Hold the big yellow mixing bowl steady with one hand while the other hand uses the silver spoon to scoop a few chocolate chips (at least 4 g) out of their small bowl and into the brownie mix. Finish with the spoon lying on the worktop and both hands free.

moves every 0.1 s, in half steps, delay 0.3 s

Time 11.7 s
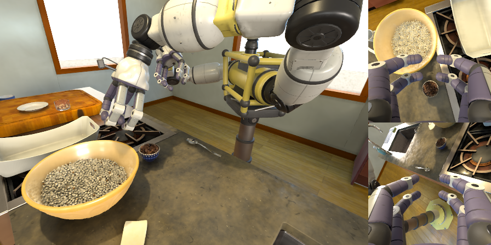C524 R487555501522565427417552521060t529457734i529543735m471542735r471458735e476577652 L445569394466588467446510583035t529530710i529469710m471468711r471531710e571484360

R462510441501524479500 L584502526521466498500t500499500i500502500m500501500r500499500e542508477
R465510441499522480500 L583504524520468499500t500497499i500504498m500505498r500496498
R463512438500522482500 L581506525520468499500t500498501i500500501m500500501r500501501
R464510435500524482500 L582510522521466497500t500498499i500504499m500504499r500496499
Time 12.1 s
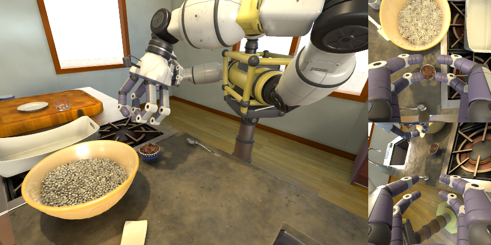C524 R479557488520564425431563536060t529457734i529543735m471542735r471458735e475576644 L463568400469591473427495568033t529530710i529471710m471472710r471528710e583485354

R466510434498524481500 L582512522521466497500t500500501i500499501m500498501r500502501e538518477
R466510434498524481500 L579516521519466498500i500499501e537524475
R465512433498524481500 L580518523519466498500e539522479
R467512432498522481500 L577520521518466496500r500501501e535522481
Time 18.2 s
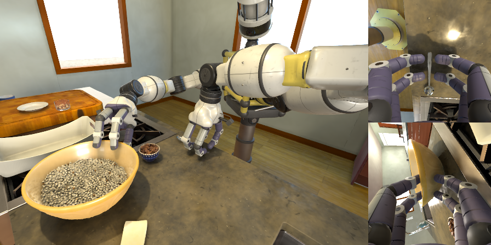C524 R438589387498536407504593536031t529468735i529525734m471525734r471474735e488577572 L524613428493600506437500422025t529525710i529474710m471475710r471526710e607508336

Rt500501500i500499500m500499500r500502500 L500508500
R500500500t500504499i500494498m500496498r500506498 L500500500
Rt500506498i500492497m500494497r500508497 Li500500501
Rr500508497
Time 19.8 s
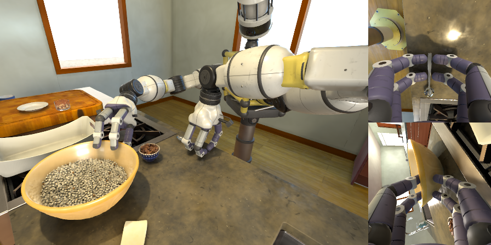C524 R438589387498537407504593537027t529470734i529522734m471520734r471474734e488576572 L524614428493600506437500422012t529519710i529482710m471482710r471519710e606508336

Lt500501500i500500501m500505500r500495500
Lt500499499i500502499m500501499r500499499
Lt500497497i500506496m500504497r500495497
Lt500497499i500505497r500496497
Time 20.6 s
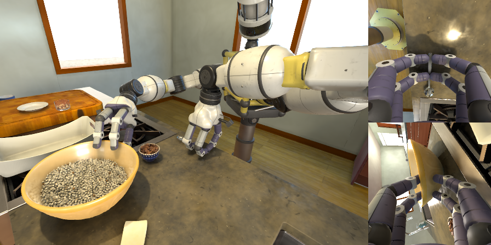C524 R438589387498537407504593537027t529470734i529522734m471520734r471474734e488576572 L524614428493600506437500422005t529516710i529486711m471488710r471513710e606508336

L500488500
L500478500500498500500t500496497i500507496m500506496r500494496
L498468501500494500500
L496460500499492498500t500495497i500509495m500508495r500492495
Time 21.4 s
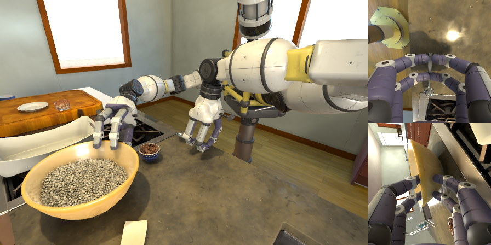C524 R438589387498537407504593537027t529470734i529522734m471520734r471474734e488576572 L523607428493600506440500420005t529516710i529486711m471488710r471513710e608505337

L479444499502470486500e481450529
L475444499502468486500t500492496i500513493m500511494r500488494e476448534
L473448500501468484500t500491495i500514492m500512493r500488493e472452534
L472450498501468484500e469456533
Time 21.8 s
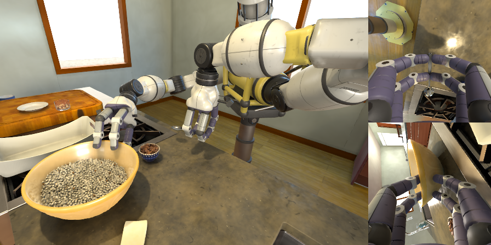C524 R438589387498537407504593537027t529470734i529522734m471520734r471474734e488576572 L521595428498600506456504410005t529516710i529486711m471488710r471513710e606497341

L470454499503470483500i500515491m500513492r500486492
L470456499503472483500t500490494i500516491m500514492
L470460497503470483500
L470464497505470482500t500489494i500517490m500515491r500484491
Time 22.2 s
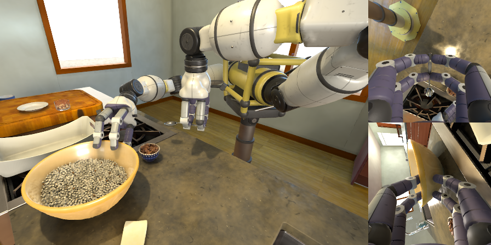C524 R438589387498537407504593537027t529470734i529522734m471520734r471474734e488576572 L516583428508599508479509403005t529516710i529486711m471488710r471513710e601487348

L471468496506472481500
L471472494506472481500
L471476496508472480500e469500510
L474478497509472482500
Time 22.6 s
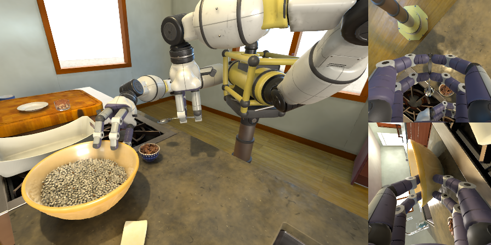C524 R438589388498537407504593537027t529470734i529522734m471520734r471474734e488576572 L510574427519597514503514401004t529516710i529486711m471488711r471513711e595480354

L475484494512474483500
L478488495514474482500
L478492495514474482500
L479496494515474481500
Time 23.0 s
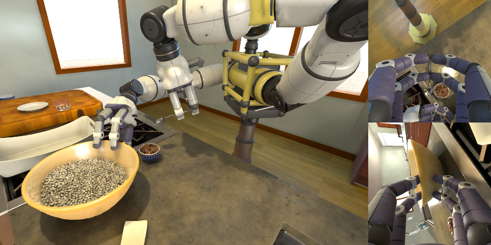C524 R438589387498537407504593537026t529470734i529522734m471520734r471474734e488576572 L505568427528593525527518405004t529516710i529486711m471488711r471513711e588479357

L484500494516474483500
Rt500505498m500496499 L488506495519476484500
L491508495520476486500e499538471
L491510495518478487500e503540470
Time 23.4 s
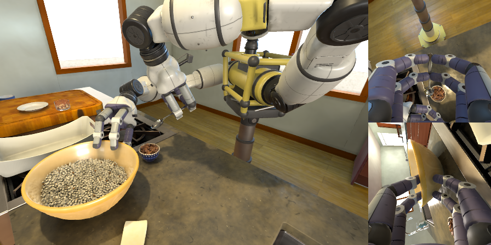C524 R438589388498537407504593537026t529470734i529522734m471520734r471474734e488576572 L500565427534585541547522415004t529516710i529486711m471488711r471513711e583482357

L494510496514482489500
L497508499512486492500
L500504500507492496500
L502502499504496498500
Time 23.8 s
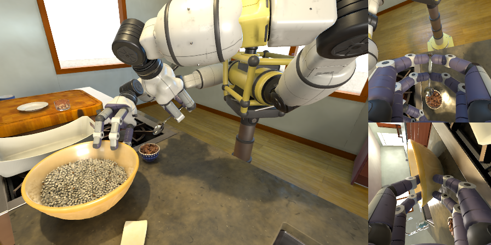C524 R438589387498537407504593537026t529470734i529522734m471520734r471474734e488576572 L498566427535574557564526428004t529516710i529486711m471488711r471513711e583489352

hold
hold
L500500500
hold
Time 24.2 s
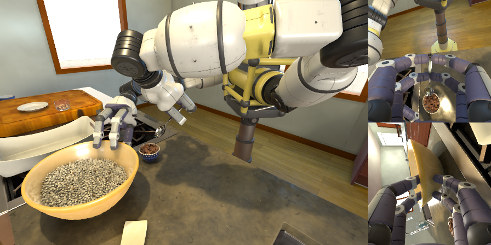C524 R438589387498538407504593537026t529470734i529522734m471520734r471474734e488576572 L498567427534569564570527434004t529516710i529486711m471488711r471513711e584492349

hold
L496504497502500499500
L494510492505500497500
L488520484508502494500t500489492m500516490r500484490
L483526479509504491500
L481526480509504491500
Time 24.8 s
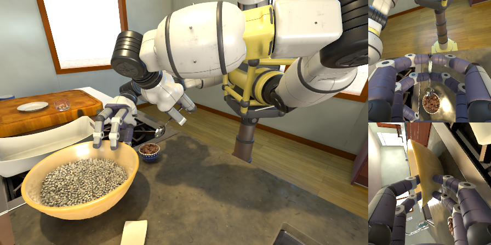C524 R438589388498538407504593537026t529470734i529522734m471520734r471474734e488576572 L497567427534568565570527434004t529516710i529486711m471488711r471513711e583493349

L484522481509504491500
L488520484506502495500
L488518488503502496500
L492514493
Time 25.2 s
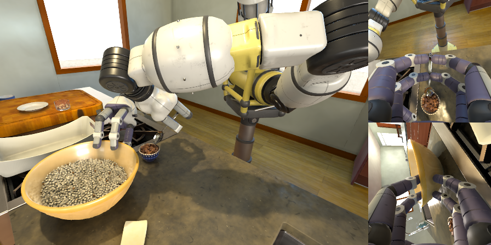C524 R438589387498538407504593537026t529470734i529522734m471520734r471474734e488576572 L494572423539562568570528435004t529516710i529486711m471488711r471513711e576497349

L493514495
L493516495
L493516495498498501500
L494518496
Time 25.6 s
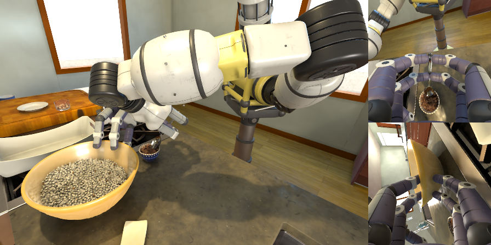C524 R438589387498538407504593538026t529470734i529522734m471520734r471474734e488576571 L492575420542558570570528434004t529516710i529486711m471488711r471513710e571500350

L494518496498500501500e498510496
L494520496496500502500
L495520498495498503500
L500520504492498506500
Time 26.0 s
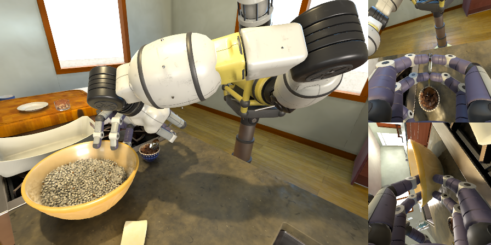C524 R438589388498538407504593538026t529470734i529522734m471520734r471474734e488576572 L490578419541559569570528435004t529516710i529486711m471488710r471513710e570500350

L505522506487500511500
L509526509480500514500
L511526513477502516500t500490494i500515491m500513493r500488493
L511526514472502516500t500492495i500512493m500510495r500491495
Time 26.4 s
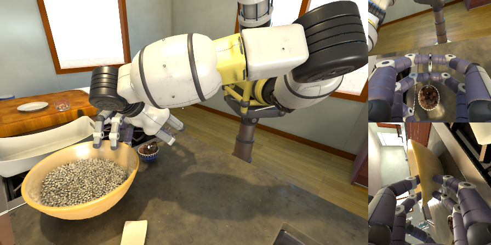C524 R438589388498538407504593537026t529470734i529522734m471520734r471474734e488576572 L489582419538564567569528434004t529516710i529486711m471488710r471513710e571500350

L511524513472502516500t500495497i500508496m500506498r500494498
L510524511471504514500t500496497i500505497m500504499r500497499
L507522510473506513500e509462522
L507522510473506513500e510462524
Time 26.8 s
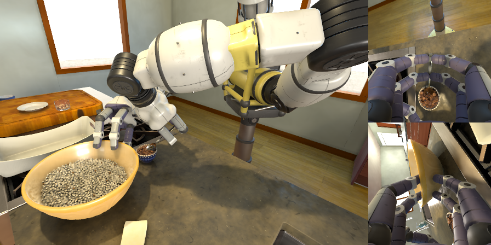C524 R438589388498538407504593537026t529470734i529522734m471520734r471474734e488576572 L491587421529579554565525428004t529516710i529486711m471488710r471513710e578493351

L508520507473506513500e510460526
L509520505474506515500
L507518505475508517500
L508518503475508517500
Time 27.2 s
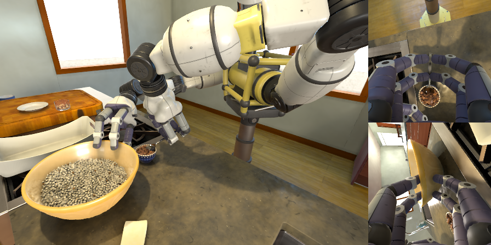C524 R438589388498538407504593537026t529470734i529522734m471520734r471474734e488576571 L492593422520592534559516421005t529516710i529486711m471488710r471513710e582484355

L507514501477508516500
L506510499478508515500
L507508496480508514500e513484509
L506506499483506515500e515504490
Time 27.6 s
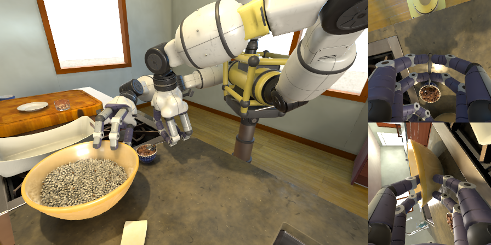C524 R438589387498538407504593537026t529470734i529522734m471520734r471474734e488576571 L493597422509599514553507416005t529516710i529486711m471488711r471513710e585474362

L505506497485506514500
L506504499488504512500
L505500502491504513500
L506500499494504510500e514498497
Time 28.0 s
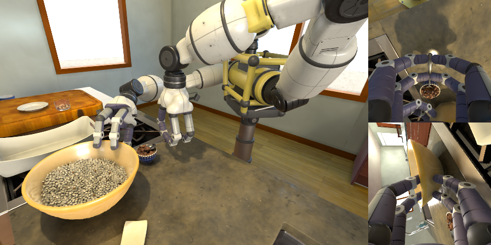C524 R438589388498538407504593538026t529470734i529522734m471520734r471474734e488576572 L494600420498600498548499412005t529516710i529486711m471488711r471513710e588470365

L504500498495502507500e507510488
L502500499
L500500500500500500500
hold
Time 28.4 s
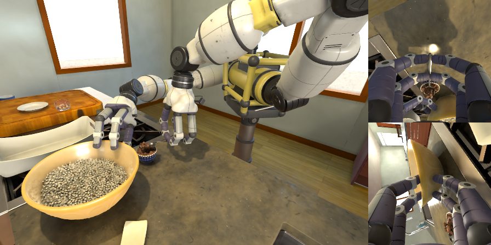C524 R438589388498538407504593538026t529470734i529522734m471520734r471474734e488576572 L495600420489599491545497411005t529516710i529486711m471488711r471513710e591467366

hold
hold
L500498500
L500498500501500502500
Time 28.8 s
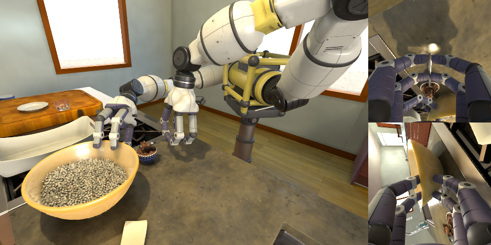C524 R438589388498538407504593538026t529470734i529522734m471520734r471474734e488576572 L495600420488599490545496411005t529516710i529486711m471488711r471513710e592469365

L501498497501502506500
L499498494500504509500
L500494491502504513500
L500490491503506514500
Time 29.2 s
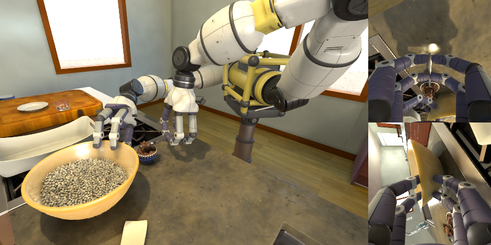C524 R438589388498538407504593537026t529470734i529522734m471520734r471474734e488576572 L495600420488599490545497411005t529516710i529486711m471488711r471513710e592469365

L502484486503510514500
L502478481502516513500t500497498m500503498r500498499
L501468475501520511500
L502460468501524506500
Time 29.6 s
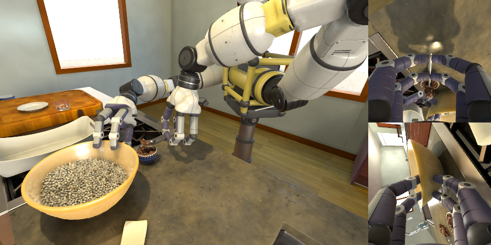C524 R438589388498538407504593537026t529470734i529522734m471520734r471474734e488576572 L494599418479597492542502409005t529516710i529486711m471488711r471513710e599471360

L503456465501526502500
L501456462501528502500
L499460456500528500500e536562460
L497466453498528501500
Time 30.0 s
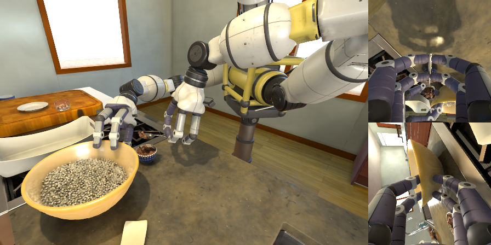C524 R438589388498538407504593538026t529470734i529522734m471520734r471474734e488576572 L494592413471596498528506404005t529516710i529486711m471488711r471513710e613481350

L493474450497528499500
L492478446497528499500
L488480444497528499500
L486484444497526499500
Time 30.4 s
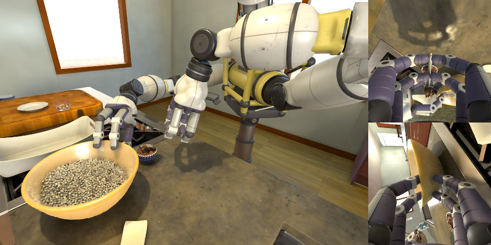C524 R438589388497538407504593538026t529470734i529522734m471520734r471474734e488576572 L494583405469595506506508400005t529516710i529486711m471488711r471513710e622495341

L485484443496526497500
L484484443496528497500
L480484441496528497500
L479486439496528495500e476496501
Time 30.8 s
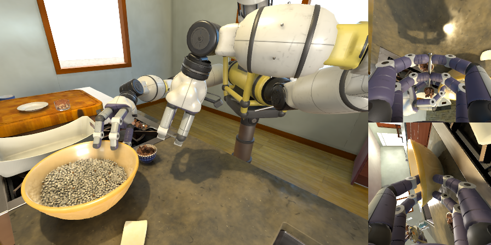C524 R438589387498538407504593538026t529470734i529522734m471520734r471474734e488576572 L492579393471595512484508402005t529516710i529486711m471488711r471513710e624506336

L477484438494528496500e470486506
L473486440493526495500e467478509
L473486440491526495500
L469488437491526495500
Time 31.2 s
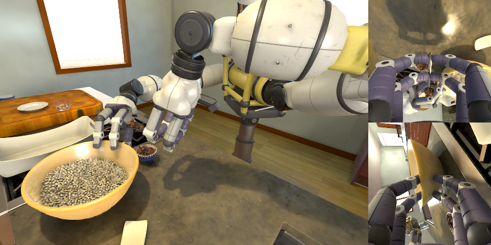C524 R438589387498538407504593538026t529470734i529522734m471520734r471474734e488576572 L489575381477596517462508408005t529516710i529486711m471488711r471513710e621508335

L466488434489526496500
L465490433487524495500
L463488433485524496500
L460488432485524496500
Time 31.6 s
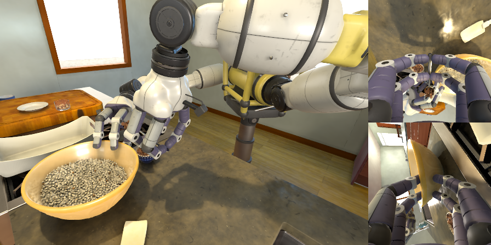C524 R438589387498538407504593538026t529470734i529522734m471520734r471474734e488576572 L483572368484597518444506418005t529516710i529486711m471488711r471513710e613504337

L460490431484524494500
L457492430482524495500
L455492431483522497500e442486524
L457492430484518499500e445492520
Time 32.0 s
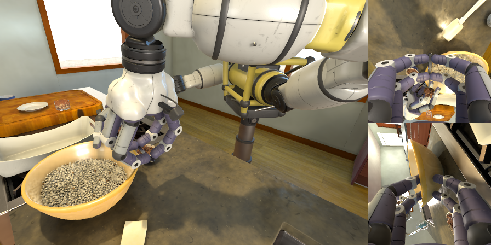C524 R438589387498538407504593538026t529470734i529522734m471520734r471474734e488576572 L476570353491599514429503430005t529516710i529486711m471488711r471513710e601497342

L456494428482518500500
L454496429482518500500
L457494434483516502500
L460494440483514502500
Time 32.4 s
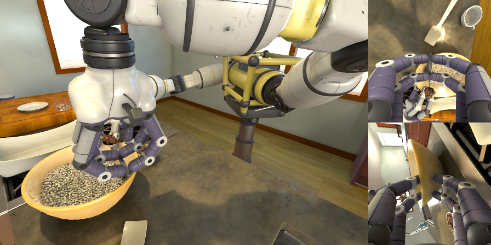C524 R438589388498538407504593538026t529470734i529522734m471520734r471474734e488576572 L467568337496600507417501444005t529516710i529486711m471488711r471513710e587494347

L467496450486512503500
L473496462487510502500
L482498477
L490498489494502501500
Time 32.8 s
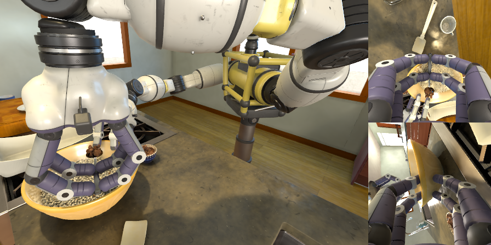C524 R438589387498538407504593538026t529470734i529522734m471520734r471474734e488576572 L458567322497600498411497455005t529516710i529486711m471488711r471513710e575494352

hold
hold
hold
L500500500499500503500
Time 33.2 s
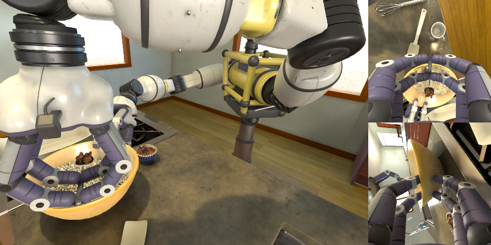C524 R438589387498538407504593538026t529470734i529522734m471520734r471474734e488576572 L454567317497600494408495460005t529516710i529486711m471488711r471513710e570494354

hold
hold
hold
hold
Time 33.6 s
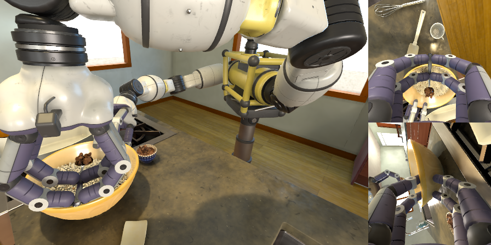C524 R438589387498538407504593537026t529470734i529522734m471520734r471474734e488576572 L454567316496600492408494461005t529516710i529486711m471488711r471513710e570494354

L498498501
L498498501497502499500
L494496501492504497500
L492494502486506498500
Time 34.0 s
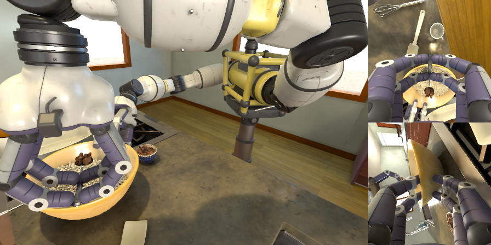C524 R438589388498538407504593538026t529470734i529522734m471520734r471474734e488576572 L454567316496600492408493461005t529516710i529486711m471488711r471513710e571493354

L489490505479510497500
L488488508472512498500e503476514
L485488510470514499500t500497499i500506497m500504497r500497499
L486488511468514498500
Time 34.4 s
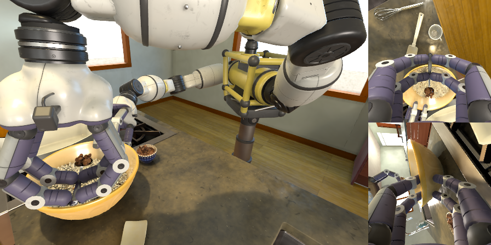C524 R438589387498538407504593538026t529470734i529522734m471520734r471474734e488576571 L453566316497599487407492463005t529516710i529486711m471488711r471513710e570492356

L486486513468514498500t500496498i500508496m500506496r500496498
L488484517467514501500
L490484516470514501500e516482506
L493486517470514501500e517498494
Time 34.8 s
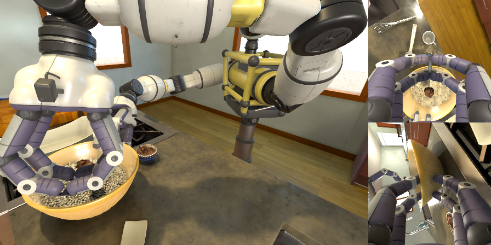C524 R438589387498538407504593538026t529470734i529522734m471520734r471474734e488576572 L450564317496594466404487475005t529516710i529486711m471488711r471513711e571486359

L491488518469516504500t500495497m500507495r500494497e516494497
L494488521469514504500t500494497i500509495e513494498
L495482522469514504500i500510495m500508495r500493496e511500495
L495486522469514504500e509500496
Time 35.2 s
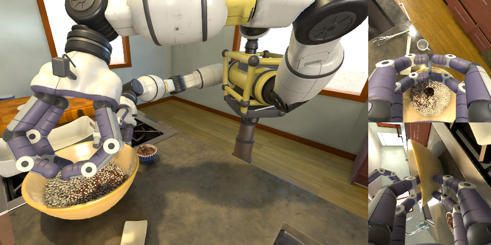C524 R438589388498538407504593538026t529470734i529522734m471520734r471474734e488576572 L448560319491583445402482489005t529516710i529486711m471488711r471513711e573481362

L497490521471514505500t500493496i500511494m500510494r500491495e507504492
L499490525471512505500e507510488
L502490526470512508500t500492496i500513493m500511493r500490495e507506492
L502492526469514509500e507496501
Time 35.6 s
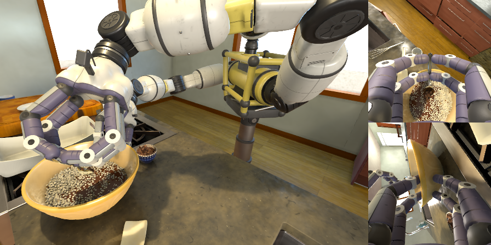C524 R438589388498538407504593538026t529470734i529522734m471520734r471474734e488576572 L446556323481566427403477505005t529516710i529486711m471488711r471513711e576480361

L503492525470514508500t500491495i500514492m500512492r500489494e504492505
L505494524470512508500i500515492m500513492r500488494e502494504
L507498523471512510500i500515491m500514491r500487493e500512491
L509500522474512510500t500490494i500516491r500487492e498528479
